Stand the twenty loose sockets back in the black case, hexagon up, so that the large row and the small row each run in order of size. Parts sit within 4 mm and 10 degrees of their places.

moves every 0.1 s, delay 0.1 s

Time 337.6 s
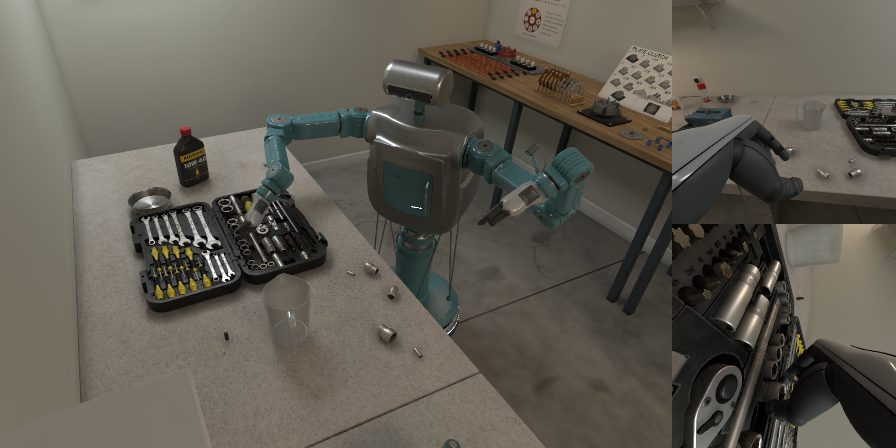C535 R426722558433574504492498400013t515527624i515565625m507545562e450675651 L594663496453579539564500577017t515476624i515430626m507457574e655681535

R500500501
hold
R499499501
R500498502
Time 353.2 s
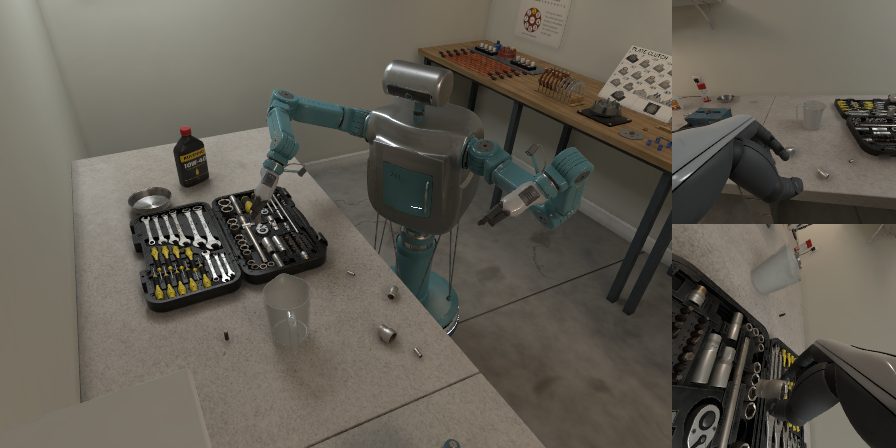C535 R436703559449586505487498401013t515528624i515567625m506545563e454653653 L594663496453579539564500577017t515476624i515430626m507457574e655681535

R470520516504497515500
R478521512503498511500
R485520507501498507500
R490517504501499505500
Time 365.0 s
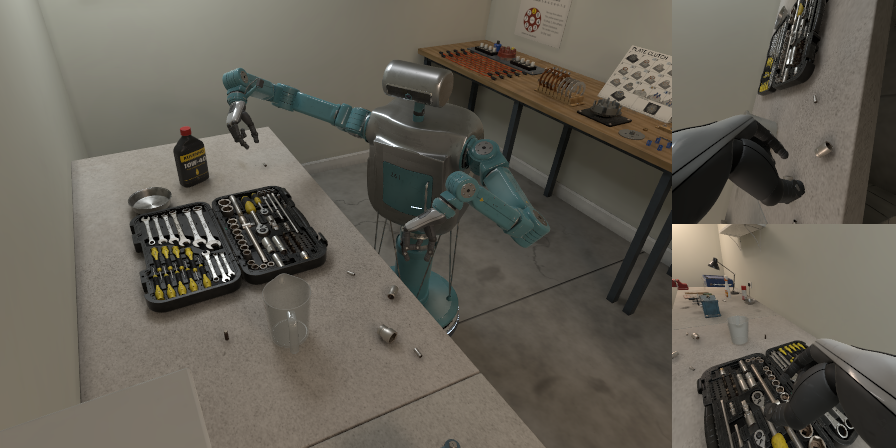C535 R432665607551581471451499413021t515522624i515572625m506544574e453662696 L555703505497590456600500492023t515479624i515427626m507457574e639697532

R500498502 L484519506487512503500
L485518505487511503500
L487517505488511503500
L489514504490509503500
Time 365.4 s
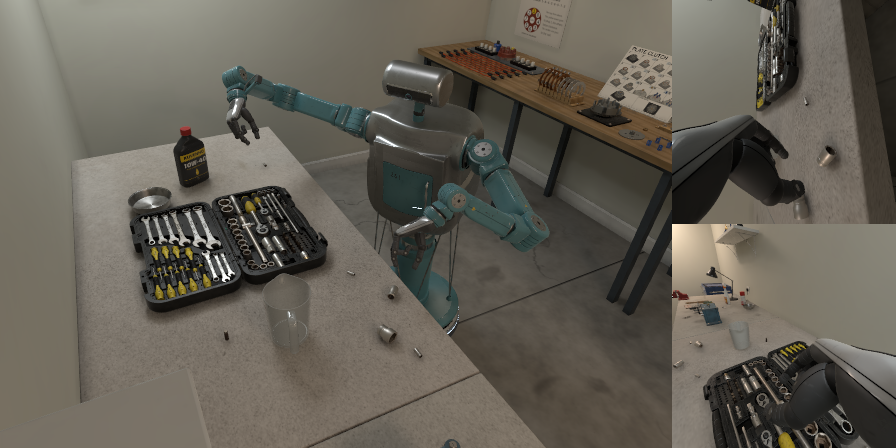C535 R433664608553579469450500413021t515522624i515572625m506544574e453662696 L548710506485579441597500475023t515479624i515427626m507457574e641703534

L491511503492507503500
L493508502494505502500
L495506502496504502500
L497503501
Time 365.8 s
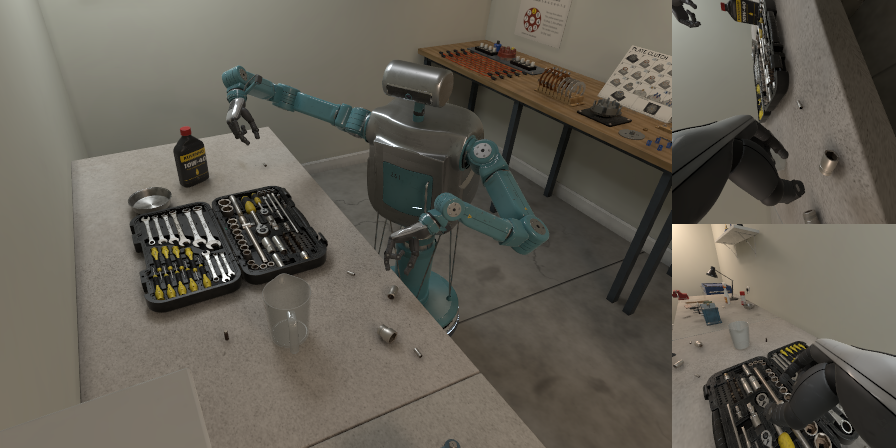C535 R433664608553579469450500413021t515522624i515572625m506544574e453662696 L544714507477572434594500466023t515479624i515427626m507457574e643706536

hold
hold
hold
L500509500
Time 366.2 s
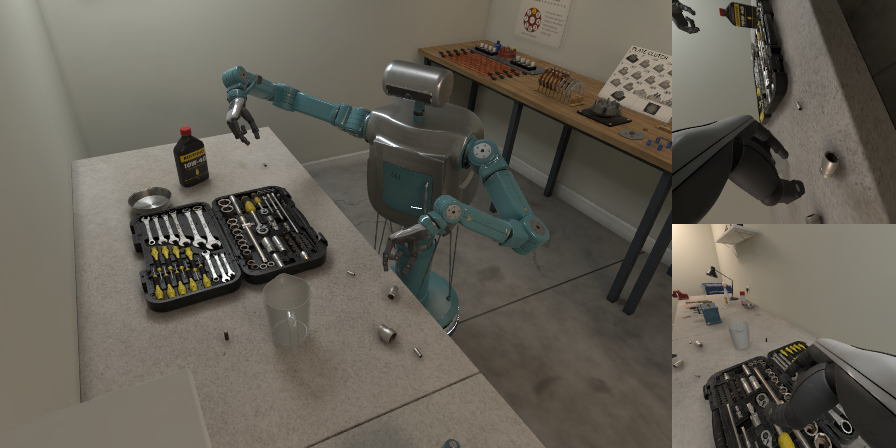C535 R433664608553579469450500413021t515522624i515572625m506544574e453662696 L544715507475571434594500465023t515479624i515427626m507457574e643706536

L501518499
L501524498
L500525498
L500523499
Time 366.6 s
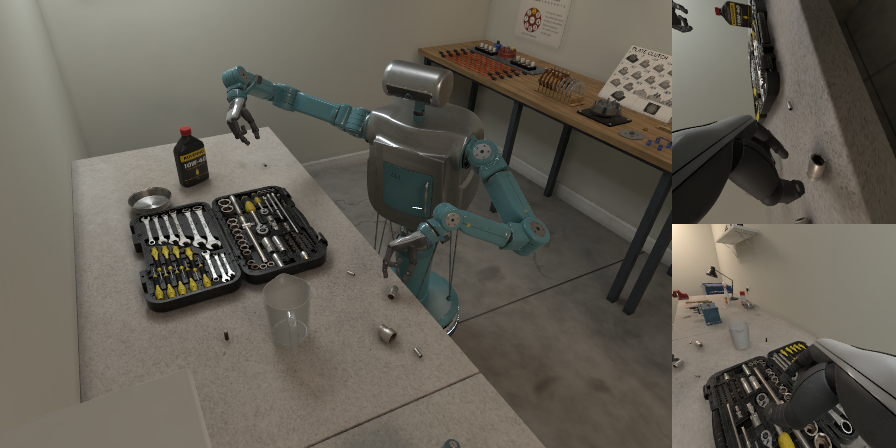C535 R433664608553579469450500413021t515522624i515572625m506544574e453662696 L544724507475571434594500465023t515479624i515427626m507457574e645710538

L500518500
L500514500
L500511500
L500508500
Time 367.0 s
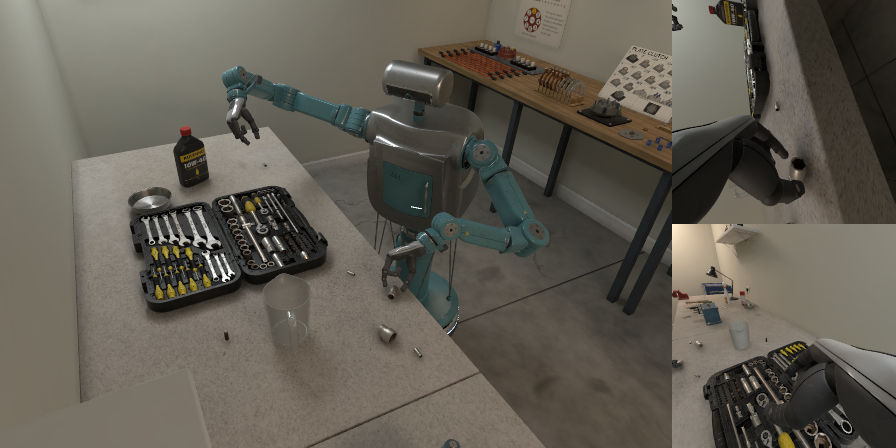C535 R433664608553579469450500413021t515522624i515572625m506544574e453662696 L544730507475571434594500465023t515479624i515427626m507457574e646712540

L500506500
L500505500
L500504500
hold
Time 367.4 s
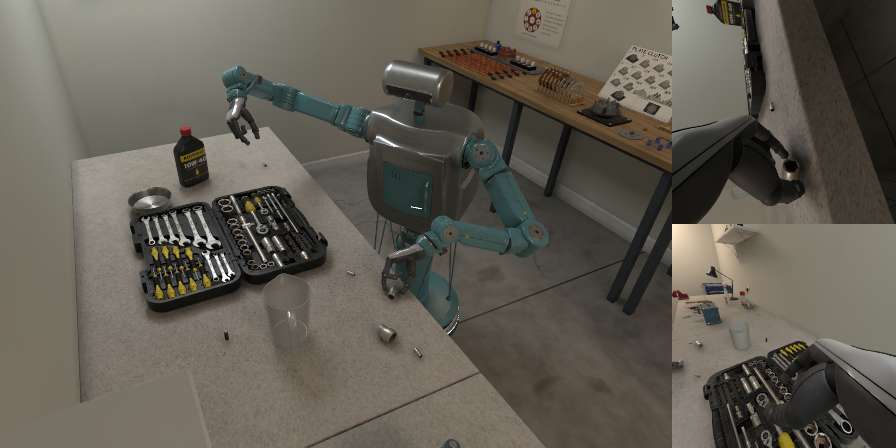C535 R433664608553579469450500413021t515522624i515572625m506544574e453662696 L544732507475571434594500465023t515479624i515427626m507457574e646713541

hold
Lt500496500i500504500
Lt500494500i500506500
Li500506500
Lt500495500i500506500
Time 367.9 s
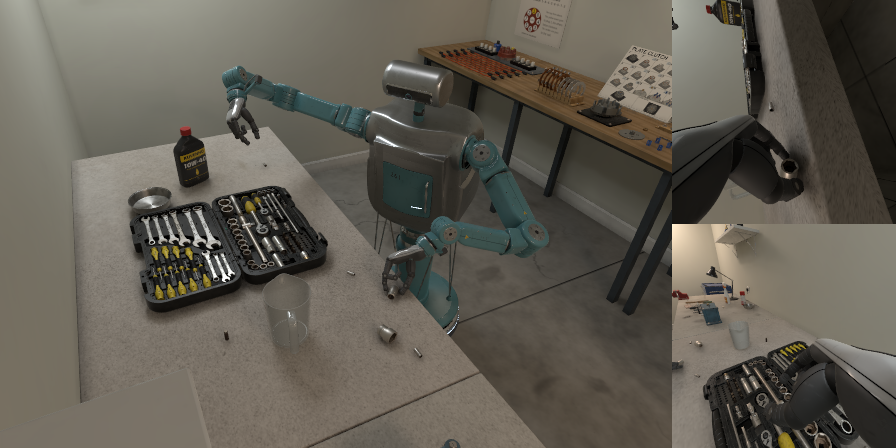C535 R433664608553579469450500413021t515522624i515572625m506544574e453662696 L544732507475571434594500465016t515475624i515432626m507457574e646713541

Lt500496500i500506500
Lt500496500i500506500
Lt500496500i500507500
Lt501496499i501505498
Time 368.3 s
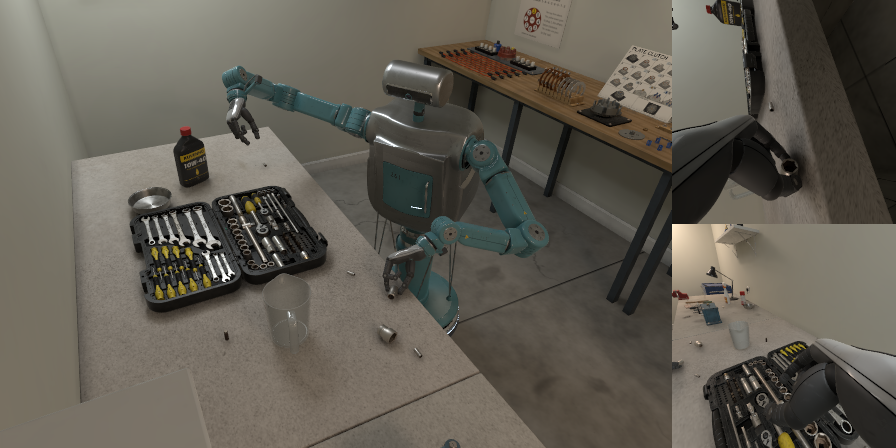C535 R433664608553579469450500413021t515522624i515572625m506544574e453662696 L544732507475571434594500465011t515472625i515436626m507457574e646713541

Lt501490497i502510496m500500498
Lt502484495i503515494m500500497
Lt501484495
Lt501484495i502515495m500500497
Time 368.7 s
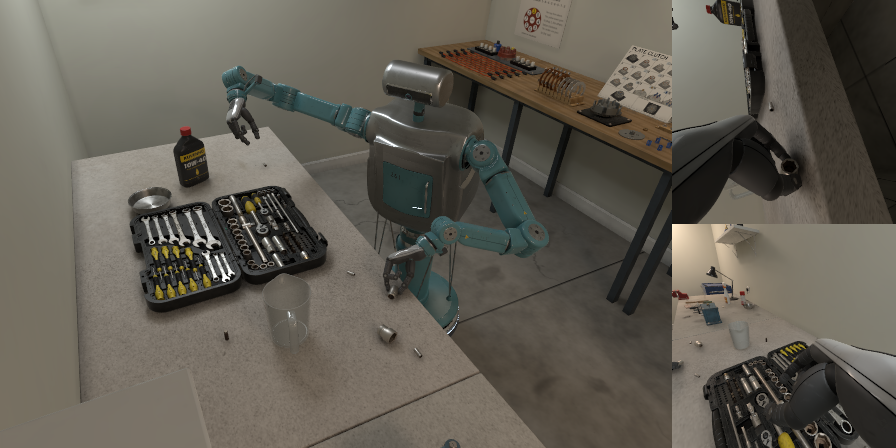C535 R433664608553579469450500413021t515522624i515572625m506544574e453662696 L544732507475571434594500465009t515471624i516438625m507457571e646713541

Lm500500497
Lm500500497
Lm500500497
hold
L500497500m500500497
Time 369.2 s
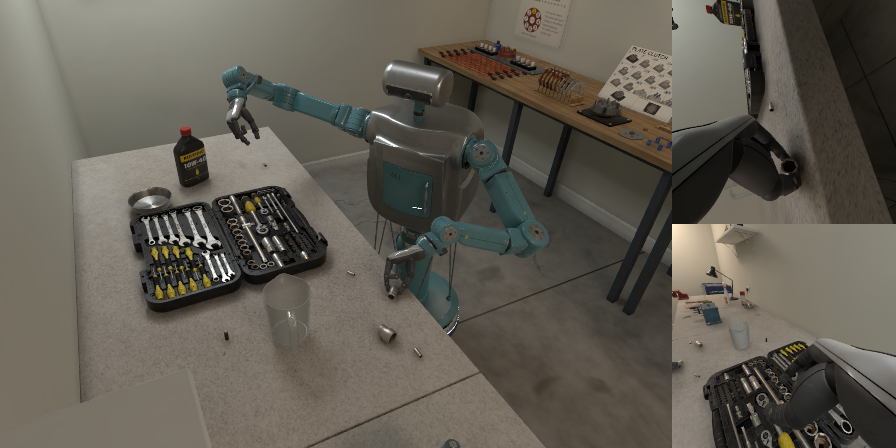C535 R433664608553579469450500413021t515522624i515572625m506544574e453662696 L544732507475571434594500465009t515471624i515438625m507457568e646713541

L500493501
L499487501501499499500m500500497
L497482501502498499500
L493478501504497499500
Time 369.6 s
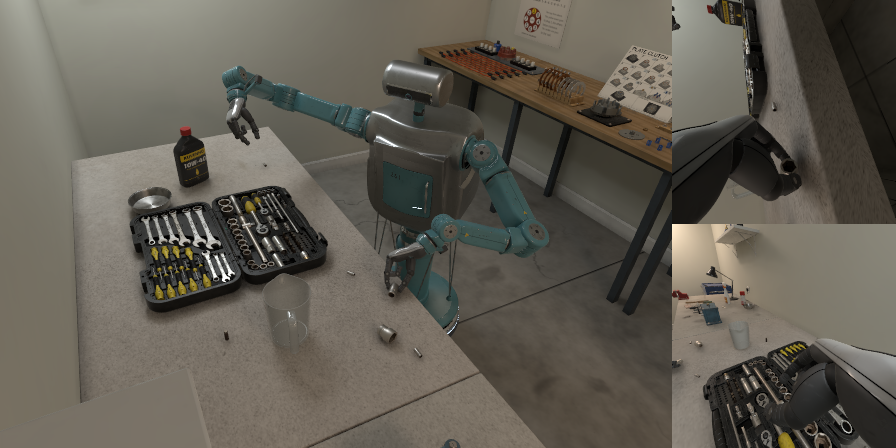C535 R433664608553579469450500413021t515522624i515572625m506544574e453662696 L544729507476572434594500466009t515471624i515438625m507457565e644711539

L488476502508494497500m500499499
L482479504512492496500
R500500500 L479485505514490496500
L478491505515489496500
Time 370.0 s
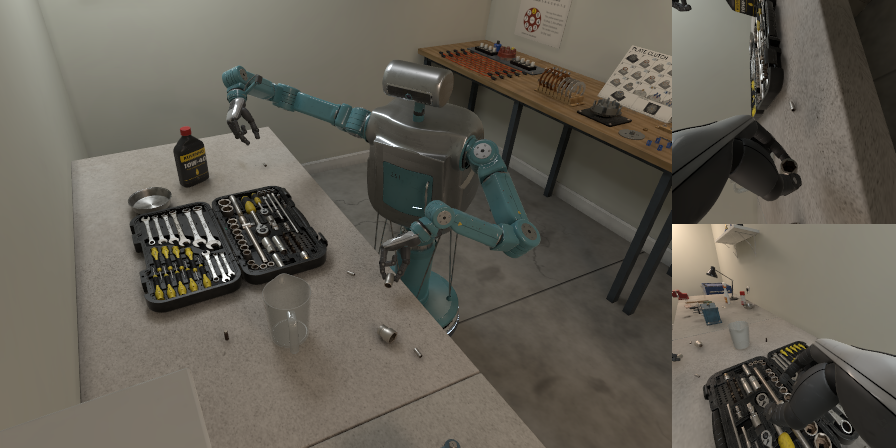C535 R433664608553579469450500413021t515522624i515572625m506544574e453662696 L538720508485580443597500475009t515471624i515438625m507456563e631708535

L478493504515489497500
L477494504515489498500
L478494504516489498500
L478494505516489499500
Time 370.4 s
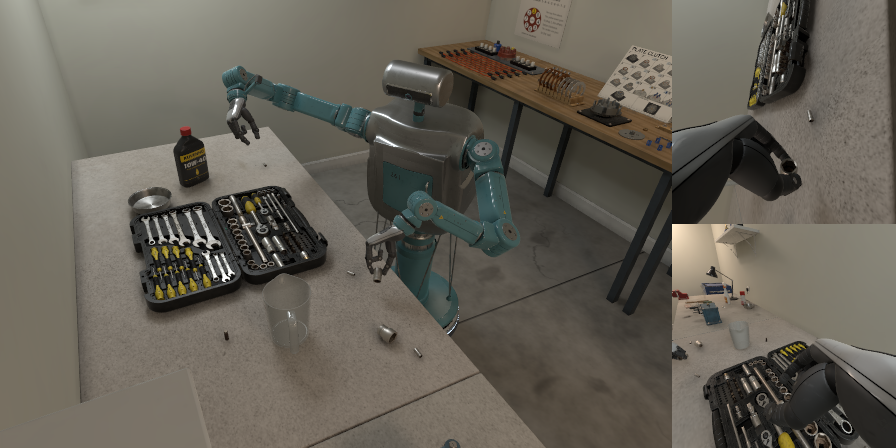C535 R433664608553579469450500413021t515522624i515572625m506544574e453662696 L529718511496592461600500491009t515471624i515438625m507456563e615705533

L478494504515490500500
L478495504515490501500
L479495504516489501500
L479495504516489501500
